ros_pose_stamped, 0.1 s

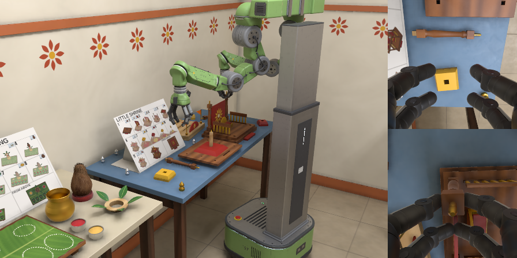R 450 -80 208, 2 -11 -99, -97 -24 0, 17, tips 18 -16 147, 18 17 147, -18 8 144, -18 -5 143. L 181 563 255, 0 0 -100, -97 -24 0, 37, tips 19 27 147, 18 -26 147, -18 -26 147, -18 26 147. Base. Camera -1184 1826 895, 67 -66 -34, -70 -71 0
right_pose: {position: {x: 0.4497, y: -0.0804, z: 0.2082}, orientation: {x: 0.786, y: -0.616, z: 0.041, w: 0.035}}
right_gripper: {position: 0.0168}
right_thumb: {thumb_x: 0.0182, thumb_y: -0.0158, thumb_z: 0.1467}
right_index: {index_x: 0.0184, index_y: 0.0170, index_z: 0.1468}
right_middle: {middle_x: -0.0184, middle_y: 0.0076, middle_z: 0.1436}
right_ring: {ring_x: -0.0184, ring_y: -0.0049, ring_z: 0.1431}
left_pose: {position: {x: 0.1811, y: 0.5634, z: 0.2551}, orientation: {x: 0.788, y: -0.616, z: 0.002, w: 0.001}}
left_gripper: {position: 0.0370}
left_thumb: {thumb_x: 0.0188, thumb_y: 0.0266, thumb_z: 0.1470}
left_index: {index_x: 0.0184, index_y: -0.0264, index_z: 0.1469}
left_middle: {middle_x: -0.0184, middle_y: -0.0261, middle_z: 0.1466}
left_ring: {ring_x: -0.0184, ring_y: 0.0260, ring_z: 0.1467}
base: {forward: 0.0000, left: 0.0000, turn_left: 0.000}

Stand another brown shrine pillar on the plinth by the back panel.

right_pose: {position: {x: 0.4495, y: -0.0809, z: 0.2076}, orientation: {x: 0.786, y: -0.616, z: 0.040, w: 0.035}}
right_gripper: {position: 0.0015}
right_thumb: {thumb_x: 0.0182, thumb_y: -0.0098, thumb_z: 0.1447}
right_index: {index_x: 0.0184, index_y: 0.0080, index_z: 0.1438}
right_middle: {middle_x: -0.0184, middle_y: 0.0066, middle_z: 0.1436}
right_ring: {ring_x: -0.0184, ring_y: -0.0039, ring_z: 0.1431}
left_pose: {position: {x: 0.1813, y: 0.5633, z: 0.2551}, orientation: {x: 0.788, y: -0.616, z: 0.002, w: 0.000}}
left_gripper: {position: 0.0372}
left_thumb: {thumb_x: 0.0188, thumb_y: 0.0264, thumb_z: 0.1470}
left_index: {index_x: 0.0184, index_y: -0.0267, index_z: 0.1468}
left_middle: {middle_x: -0.0184, middle_y: -0.0262, middle_z: 0.1465}
left_ring: {ring_x: -0.0184, ring_y: 0.0253, ring_z: 0.1466}
